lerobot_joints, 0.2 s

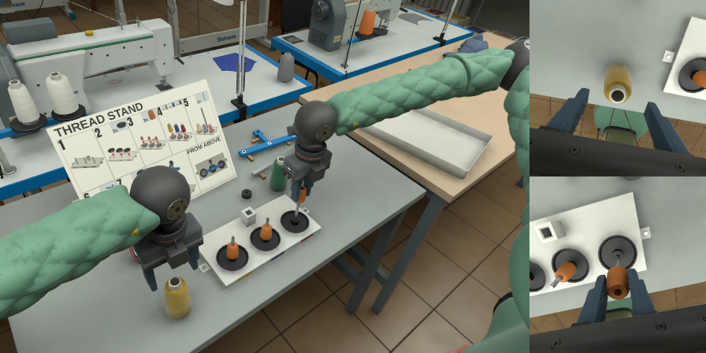R joints 112 51 -112 129 -82 78 -106, 592 -182 130, 0 0 -100, 1 -100 0, 26. L joints 101 54 -96 134 -84 88 -101, 549 178 143, 0 0 -100, 0 -100 0, 72. Torso joints 543. Base. Camera 164 304 745, 57 -48 -67, -59 -80 8
{"right_j1.pos": 112.1, "right_j2.pos": 51.4, "right_j3.pos": -111.5, "right_j4.pos": 128.8, "right_j5.pos": -82.1, "right_j6.pos": 78.3, "right_j7.pos": -106.2, "right_grip.pos": 24, "left_j1.pos": 100.7, "left_j2.pos": 54.4, "left_j3.pos": -96.1, "left_j4.pos": 134.0, "left_j5.pos": -84.1, "left_j6.pos": 87.5, "left_j7.pos": -100.8, "left_grip.pos": 66, "t1.pos": 542.6, "forward.pos": 0.0, "left.pos": 0.0, "turn_left.pos": 0.0}

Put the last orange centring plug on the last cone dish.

{"right_j1.pos": 111.5, "right_j2.pos": 51.4, "right_j3.pos": -111.7, "right_j4.pos": 128.8, "right_j5.pos": -82.8, "right_j6.pos": 77.9, "right_j7.pos": -106.1, "right_grip.pos": 21, "left_j1.pos": 98.9, "left_j2.pos": 54.4, "left_j3.pos": -97.0, "left_j4.pos": 134.2, "left_j5.pos": -86.4, "left_j6.pos": 86.5, "left_j7.pos": -100.6, "left_grip.pos": 66, "t1.pos": 542.5, "forward.pos": 0.0, "left.pos": 0.0, "turn_left.pos": 0.0}
